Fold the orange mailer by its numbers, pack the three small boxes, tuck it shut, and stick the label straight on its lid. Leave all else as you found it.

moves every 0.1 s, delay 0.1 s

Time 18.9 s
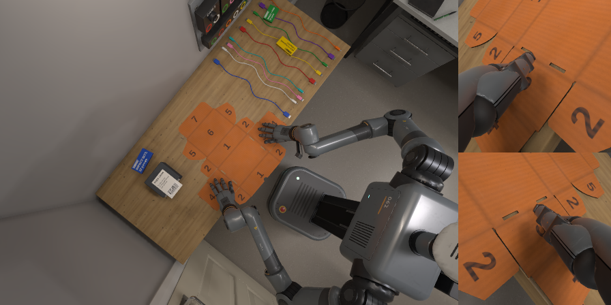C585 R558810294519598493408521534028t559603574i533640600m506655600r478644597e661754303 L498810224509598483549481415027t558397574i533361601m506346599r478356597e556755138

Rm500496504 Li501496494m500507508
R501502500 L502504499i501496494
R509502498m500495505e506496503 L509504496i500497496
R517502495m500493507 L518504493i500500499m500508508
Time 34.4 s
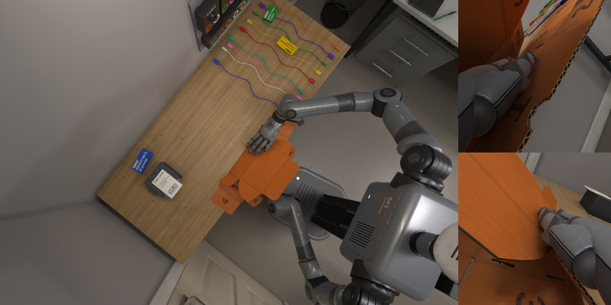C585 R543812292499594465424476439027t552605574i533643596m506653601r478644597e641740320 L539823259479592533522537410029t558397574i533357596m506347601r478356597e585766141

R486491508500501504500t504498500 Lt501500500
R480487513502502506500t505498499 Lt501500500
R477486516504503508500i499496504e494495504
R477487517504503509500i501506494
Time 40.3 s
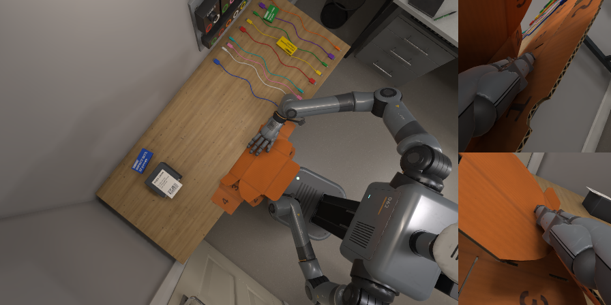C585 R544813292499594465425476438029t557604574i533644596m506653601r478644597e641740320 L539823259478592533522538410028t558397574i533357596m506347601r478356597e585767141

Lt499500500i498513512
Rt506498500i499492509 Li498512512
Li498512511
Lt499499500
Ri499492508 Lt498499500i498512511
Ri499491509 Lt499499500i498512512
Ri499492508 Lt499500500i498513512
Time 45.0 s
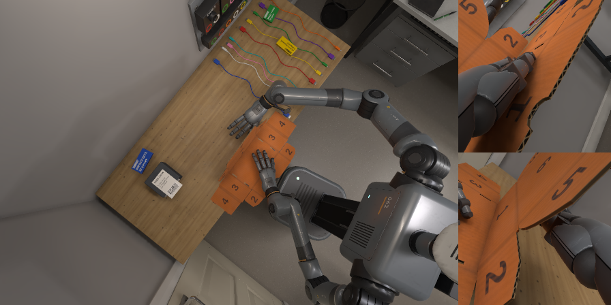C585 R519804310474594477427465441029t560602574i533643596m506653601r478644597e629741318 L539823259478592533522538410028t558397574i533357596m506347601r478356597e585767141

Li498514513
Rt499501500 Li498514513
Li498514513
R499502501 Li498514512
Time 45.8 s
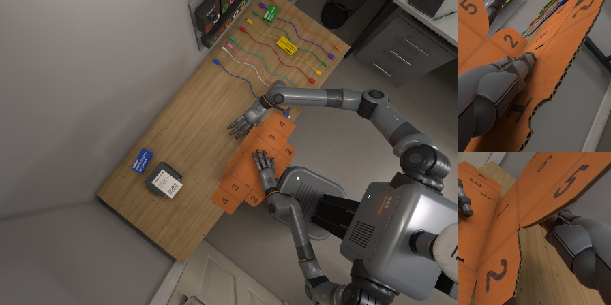C585 R519805310474594477427465441029t560603574i533643596m506653601r478644597e629741318 L539823259478592533522538410028t558397574i533358597m506348602r478356597e585767141

Lt502501499i498514513
R505501511 Lt501500500i498513513
R514501529t501500500 Li498513513m500500499
R521501542e507493507 Li498514513
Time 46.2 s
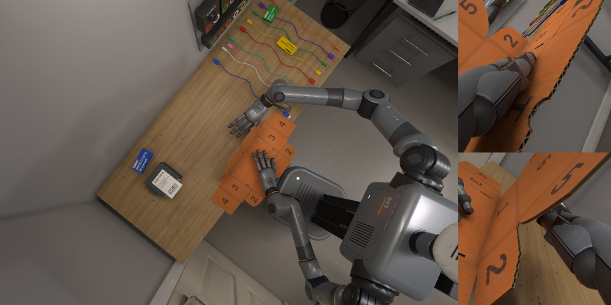C585 R522805316474594477427465441029t559603574i533643596m506653601r478644597e630740319 L539823259478592533522538410028t558397574i533357596m506347601r478356597e585767141

R524500545e507492507 Li498513513
R526499543t499500500e507492506 Li498513513
R529499540e508493506 Li498513512m500500501
R532497534501499499500t498501500e514492507 Li498514513
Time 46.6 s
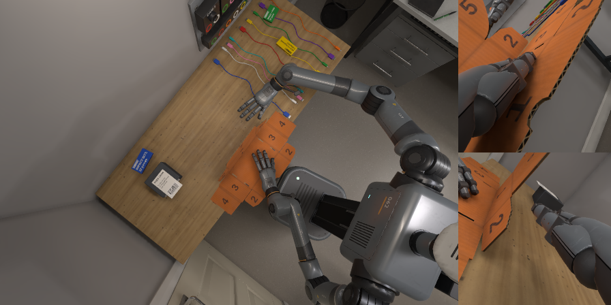C585 R534804334473594477427465441030t561602574i533643596m506653601r478644597e634737321 L539823259478592533522538410028t558397574i533357597m506347601r478356597e585767141

R537494524502498498500t497501500 Li498514512
R539489508503496496500 Li498513512
R538485489505494495500 Li498513512
R537483476506493494500 Li498513512
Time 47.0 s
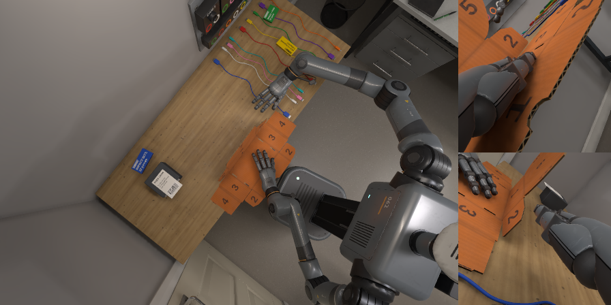C585 R551799338478596481429471436029t558603574i533643596m506653601r478644597e648731325 L539823259478592533522538410028t558397574i533357596m506347602r478356597e585767141

R536483472505493494500e540471507 Lt499500500i498513512
R536483472505493494500 Li498513512
R536483472505493494500 Li498513512
R527487478504494495500 Li498513512
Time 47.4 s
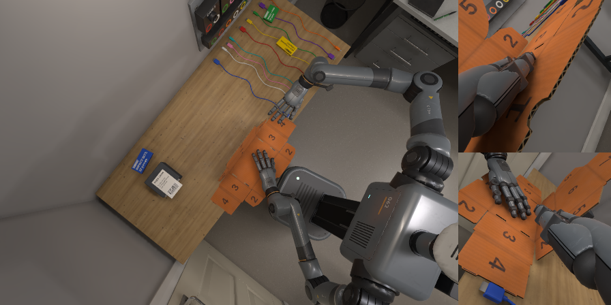C585 R567791327488599488434484426029t558603574i533643596m506653601r478644597e665717327 L539823259478592533522538410028t558397574i533357596m506347601r478356597e585767141

R512495489 Li498513512
R501500498 Lt499500500i498513513
Li498513513
Lt501500500i498513513
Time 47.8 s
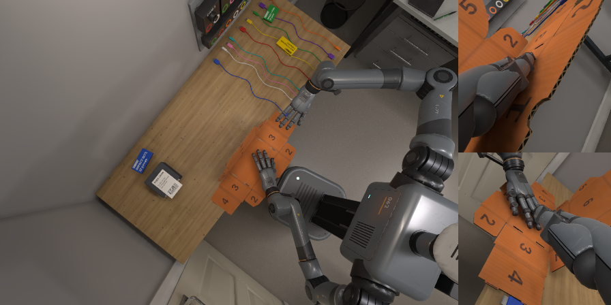C585 R571790324491599490436486424029t558603574i533643596m506653601r478644597e668714327 L540823259478592533522537410028t558397574i533357596m506347601r478356597e585767141

Lt502501500i498514513
Rm500501498 Lt501500500i498513512
Rt513491504i500498502 Lt499500500i498513512
Rt528460521i499494505m500498500r500498502 Lt501500500i498514512
Rt517422537i499492507m500490505r500496503 Lt499500501i498514513
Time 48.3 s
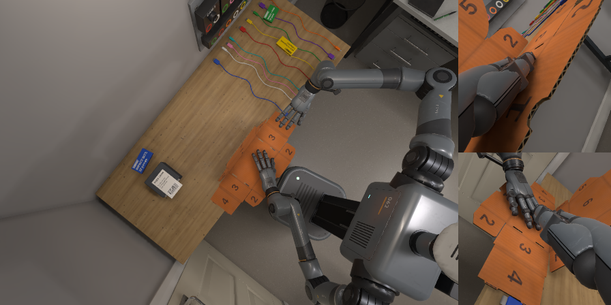C585 R571790324491599489436486424032t566598576i533642598m506652603r478644597e667714327 L539823259478592533522538410028t558397574i533357596m506347601r478356597e585767141

Rt476395537i499490507m500478507r501491506 Li498513513
Rt435401515m500486502r501492504 Li498514513
Rt442436497m500495498 Li498513512
Rt471468488m500498498r500496501 Li498513512
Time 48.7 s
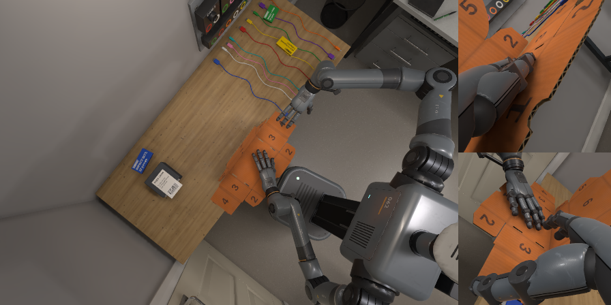C585 R571789324491599490436486424096t552495619i532631605m506633609r479635603e667714327 L540823259478592533522538410028t558397574i533358597m506347602r478356597e585767141

Rt488484490 Li498513512
Li498513512
Rr500499500 Lt500500499i498513512
Li498513512
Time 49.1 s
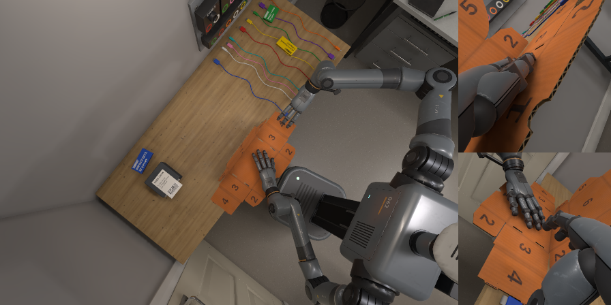C585 R571789324491599489436486424096t518464607i532630606m506631607r479631604e667714327 L540823259478592533522538410028t558397574i533358597m506347602r478356597e585767141

R496501497t499504502i499495504m500495504r501495504 L499508497t500499499i498512512
R489504486502499499500t499507507i499489509m500490509r501490509 L500498497t499499500i498513512
R482506477503499498500t500512509i499489509m500488509r501489509 L501490497t500500501i498513512
R480506473503499497500t500513509i499489509m500488509r501488509 L502485496495499499500i498511510
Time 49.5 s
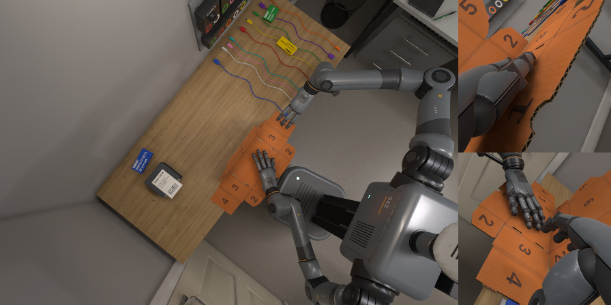C585 R569790321492599490436487424096t517467609i531625610m506627612r480626608e666715328 L540822258478592532522536409027t558396573i533359599m506347602r478356597e585766141

R480505472503499498500t500512506i499489508m500488508r501488508 L510484491496498497500i498509508
R481505472503499498500i499491506m500493505r501495503 L527486482496497494500i499504503
R481506473503499498500i499493504m500494503r501495503 L540489475496496492500i501491492
R481506473503499499500t500502501r500497502e481511500 L544491472497495491500t501500500i501487488
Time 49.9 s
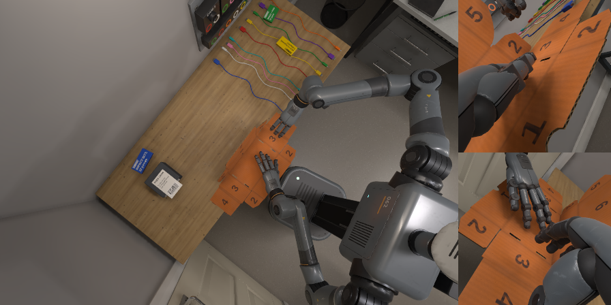C585 R559793308497600495437494422096t517482620i530611621m506612622r481612618e657722328 L548815253484595526527529408021t558397574i532371609m506347602r478356597e590764133

R480506474503499500500t500497499i500497501m500499500 L542494470498495492500i501489490e536488474
R479506475502499501500t500503501i500493502m500496501 L540498467498495495500t501500500i501495495e540484473
R479507475502499502500t500503501i500500499m500499500 L539500464498495497500t501500500
R479506475502500502500t500511503i500497501m500498500 L539501463498496499500i500500499
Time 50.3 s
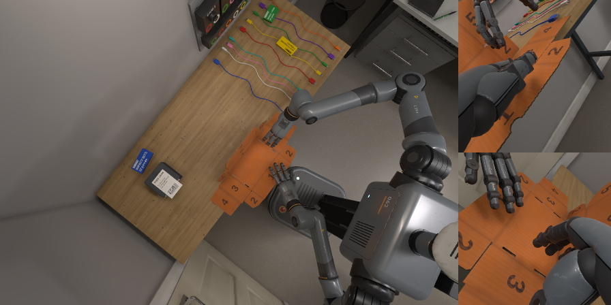C585 R550796297497600499438497421096t517483620i529605624m506608623r482609620e649728327 L566813239491597522537524410029t560398574i533358597m506347602r478356597e609757121

R480506475503500502500t500501501i500503499m500501500r500499500 L536507465498496500500
R479507476503500502500i500503500 L528520472498497499500t499499500
R478507476502499502500 L518534480499498499500t498499500
R478508476502499502500m500501500r500501500 L507546489t499499500
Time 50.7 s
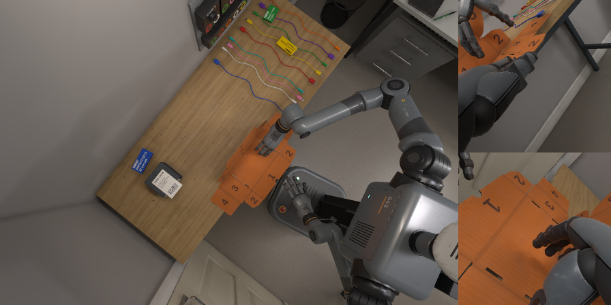C585 R541799286495600503439499421096t517486621i529608623m506609623r482608620e640735323 L580819225491598519542521412029t560398574i533358596m506347602r478356597e626748118

R482506480502500502500 L500544496
R491503489 L499524499t501500500
L500506500t499500500
R501500500
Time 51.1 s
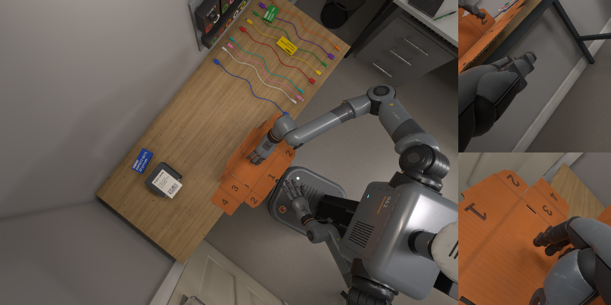C585 R535801279493600505439500421096t517485621i529608622m506609623r482610620e636738321 L581833223491598519542521412028t560397574i533358596m506347602r478356597e629750122

hold
Lt495498500
Lt497499500
Lt499499500
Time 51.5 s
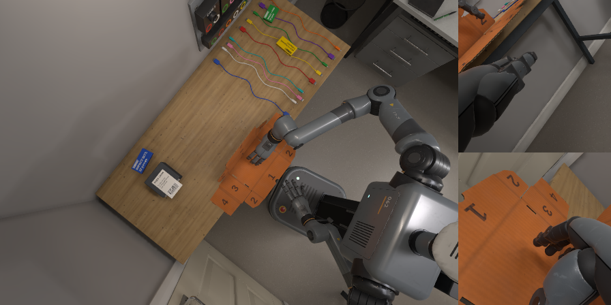C585 R535801279493600505439500421096t517485621i529608622m506609623r482610620e636738321 L581833223491598519542521412028t557397574i533358596m506347602r478356597e629750122

R501499500 L500500500
hold
Lt501500500
hold
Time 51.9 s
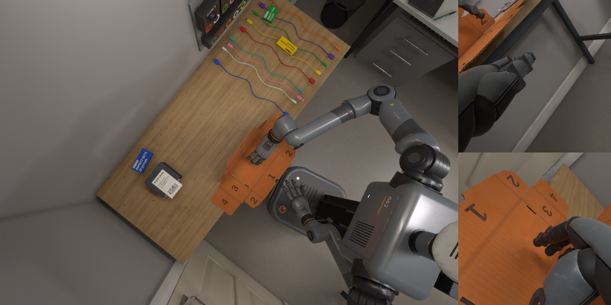C585 R535801279493600505439500421096t517485621i529608622m506609623r482610620e636738321 L581833223491598519542521412028t559397574i533358596m506347602r478356597e629750122

R500501499 Lt501501500
R497508499 L495499505t499500500
R494517498500501500500 L489499512
R494518498 L485498516
R497515499 L484498516500501500500
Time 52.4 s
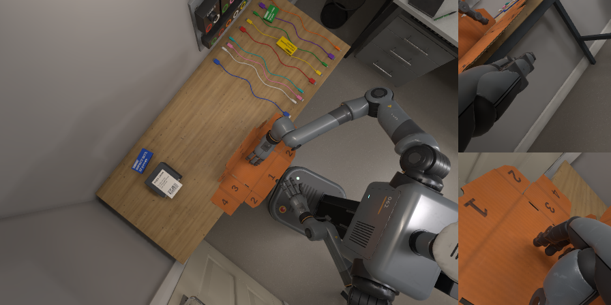C585 R534807278493600505439500421096t517485621i529608622m506609623r482610620e634740319 L577832228491598519542521412028t558397574i533358596m506347602r478356597e624754124

R499513500 L485498516
R500512500 L487497515
R501509500 L494488509500499500500
L503477502500498500500
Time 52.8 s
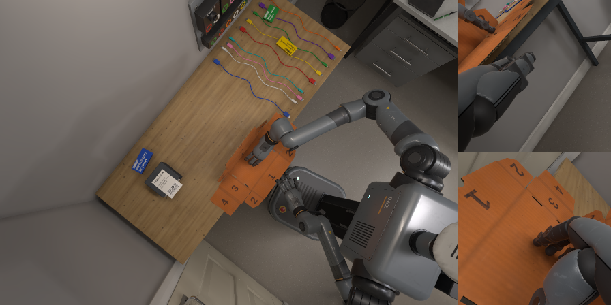C585 R533809278491600504439498421096t517485621i529608622m506609623r482610620e634742318 L572829233491598519542521412028t558397574i533358596m506347602r478356597e617757126

L506472500499497500500
Rt501501500m500501501 L505470502499496499500
L500469507498496499500r500499499
L494470512496496498500
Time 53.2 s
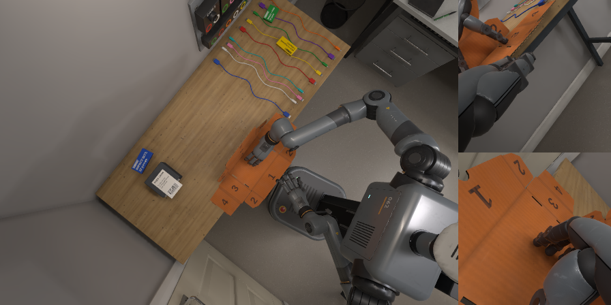C585 R533809278491599504439498421096t516484621i529608623m506609623r482610620e634742318 L574817234491598516547518414028t558397574i533358596m506348602r479360601e622755125

L489473516495497498500m500499499r500495496
L486476517495497498500r499495495e485515518
L484481519495497497500r499495495e484516523
Ri500499499m500502501 L482485520495497497500r500497496
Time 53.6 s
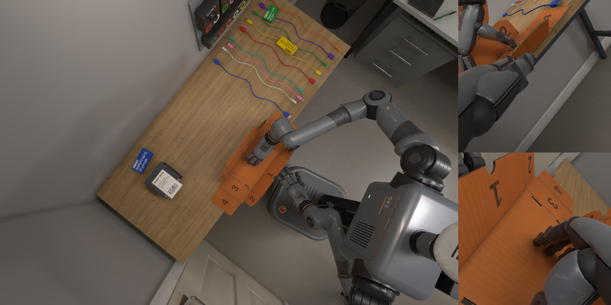C585 R533809278491599504439498421096t516484620i529608623m506609623r482610620e634742318 L570808239495600508553510416028t558397574i533358596m506348602r478358600e617761132

L481490519495498497500r499495494
Rt502502500 L481495518495500497500m500498498r499494493
Ri500503499 L482499517496500497500m500498497r499495494e475512522
Rt501505502i500502500m500499501 L483502516496500498500m500498497r500496495e468510516
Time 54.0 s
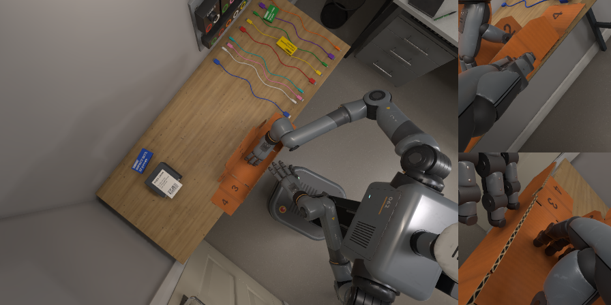C585 R533809278490599504439498421096t516484620i529608621m506609624r482610620e634742318 L564805246500600501555501417028t558397574i533358596m506348602r478355596e610766143

Rt501509503i500499500m500498500 L486505513497501498500r500497495e470508512
Rt501515504i500494502m500496501 L489507510497501498500r500501501e476505510
L492508506r500503504e485503507
Rt501513503r500495501 L494510504498500499500
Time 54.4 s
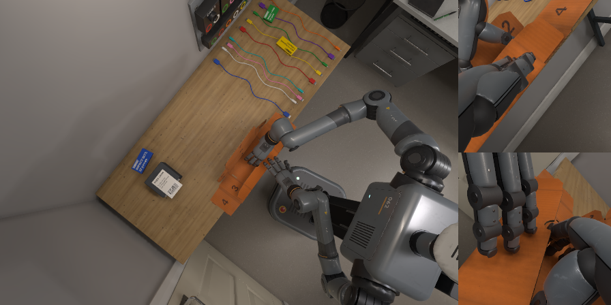C585 R533809278491599505438499421096t516488621i529606622m506608623r482610620e633742318 L560806250501600498554498416028t558397574i533358596m506348602r478354595e600768146

Rt501505502i500501500m500499501 L496510503
Rt501502501i500502499 L496508503r500501501
Rt502507502i500496502m500494501r500495500
Rt502507502r501494500
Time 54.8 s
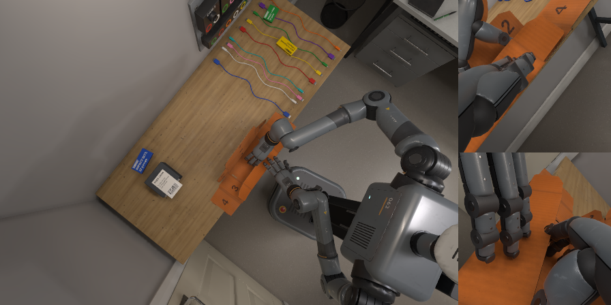C585 R533809278491599505438499421096t515490622i529606622m506607624r482604621e633742318 L560808250500600500555500416028t558397574i533358596m506347601r478356597e601768146

Rt502505502i500496502
Rt502504501i500498501m500496501
Rt502503501i500499501m500497501 Lm500499499
Rt502502501
Rt502502501i500498501
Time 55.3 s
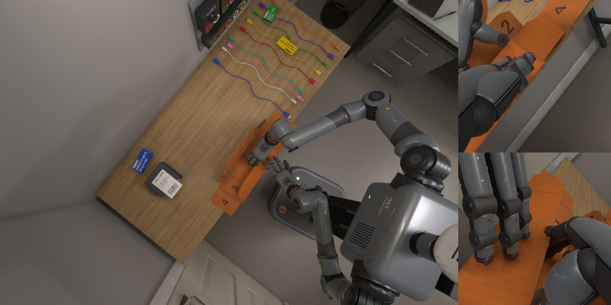C585 R532809278491600505438499421096t515490623i529607623m506605624r483599621e633742318 L560808250500600500554500416028t558397574i533358596m506347600r478356597e600768146

Rt502502501
Lm500499500
Rt502502501m500499501
hold
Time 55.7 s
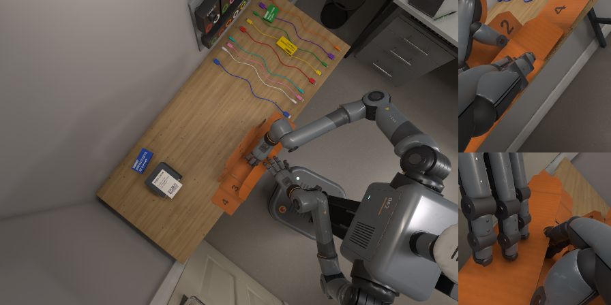C585 R532809278491600505438498421096t515490622i529608623m506604624r483599621e633742318 L560808250500600500554500416028t558397574i533358596m506346601r478356597e600768146

hold
Lm500501501
hold
Lm500501500
Lm500500499
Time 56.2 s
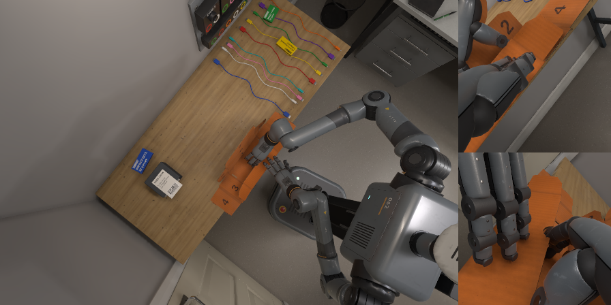C585 R532809278491600505438498421096t515490623i529608623m506604624r483599621e633742318 L560808250500600500554500416028t558397574i533358596m506347601r478356597e600768146

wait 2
Lm500501501
hold
Lm500500501
hold
Lm500501501
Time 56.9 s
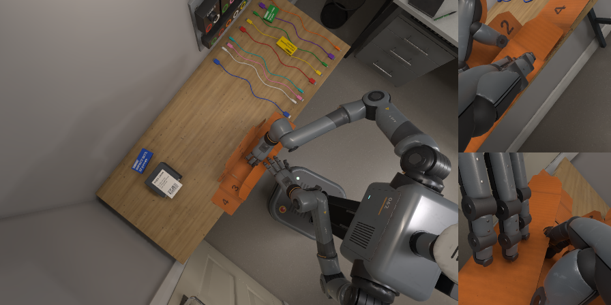C585 R532809278491600505438498421096t515490622i529608623m506604624r483599621e633742318 L560808250500600500554500416028t558397574i533358596m506347601r478356597e600768146

hold
Lm500501501
hold
Lm500501502
hold
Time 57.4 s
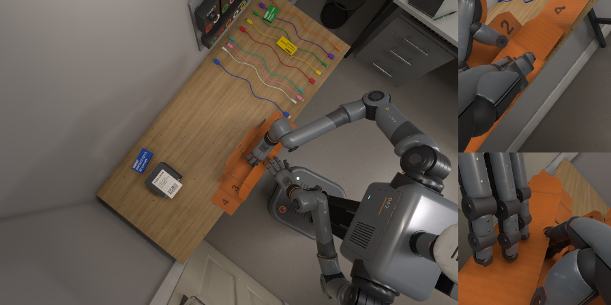C585 R532809278491600505438498421096t515489622i529608623m506604624r483599621e633742318 L560808250500600500554500416028t558397574i533358596m506347601r478356597e600768146

hold
Lm499500500
hold
Lm500500499
hold
Lm500501501
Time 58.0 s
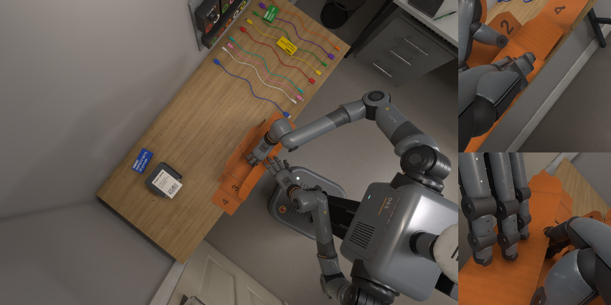C585 R532809278491600505438498421096t515489622i529608623m506604624r483599621e633742318 L560808250500600500554500416028t558397574i533358596m506347601r478356597e600768146

hold
hold
Lm500502502
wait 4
Lm500502502
hold
Lm500502503
Lm500503504
Lm500502503
hold
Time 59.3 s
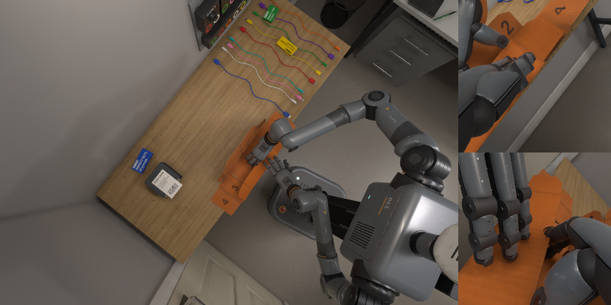C585 R532809278491600505438498421096t515489622i529608623m506604624r483599621e633742318 L560807250500600500554500416028t558397574i533358596m506347602r478356597e600768146

hold
Lm500501501
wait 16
Lm500502501
hold
hold
Lm500503503
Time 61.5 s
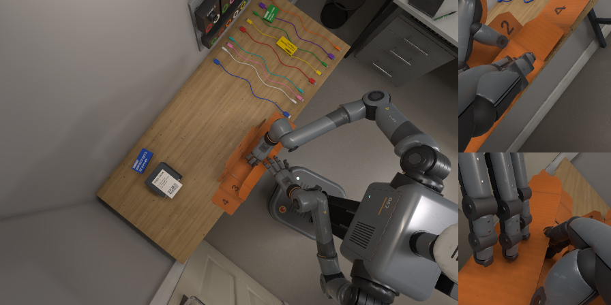C585 R532809278491600505438498421096t515489622i529608623m506604624r483599621e633742318 L559807250500600500554500416028t558397574i533358596m506347601r478356597e600768146

Lm500503503
hold
Lm500502502
hold
Lm500503504
hold
Lm500502503
Lm500503504
hold
Lm500502503
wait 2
Lm500501502
Lm500501501
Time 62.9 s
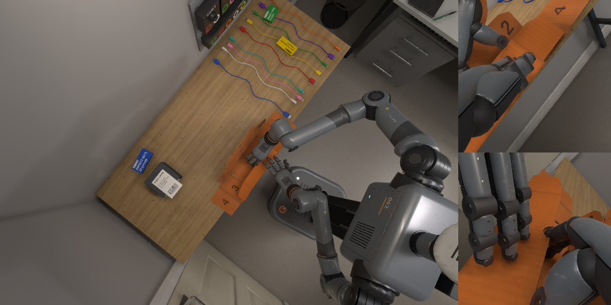C585 R532809278491600505438498421096t515489622i529608623m506604624r483599621e633742318 L560808250500600500554500416028t558397574i533358596m506347602r478356597e600768146

hold
Lm500501501
hold
hold
Lm500501501
hold
hold
hold
Lm500502502
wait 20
L500499498498499498500
L503492494499499499500
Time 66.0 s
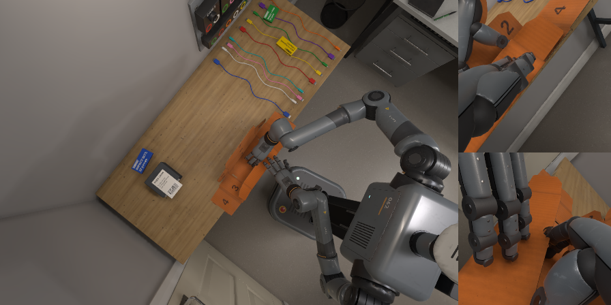C585 R532809278491600505438498421096t515489622i529608623m506604624r483599621e633742318 L560807250500600500554500416028t558397574i533358596m506347601r478356597e601768145

L507491492500500500500m500502502
Rt502496499i500502499m500504500r499510499 L510494490502500501500
L511498489502500501500
L511501489502500501500m500498499
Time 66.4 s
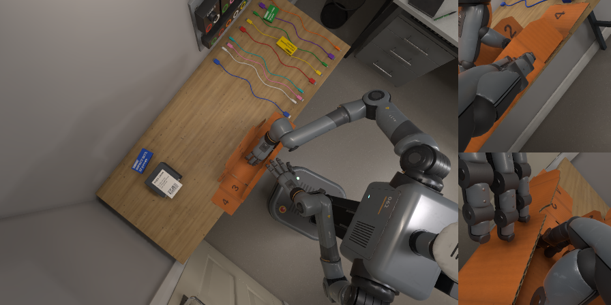C585 R532809278491599505438498421096t515489622i529606624m506606624r482605621e634742318 L563804246498600502554503416027t558397574i533358596m506349604r478356597e605766140

L511503489503500501500m500498498
L509503486503501501500
L502498472502501501500
L495493460m500501500
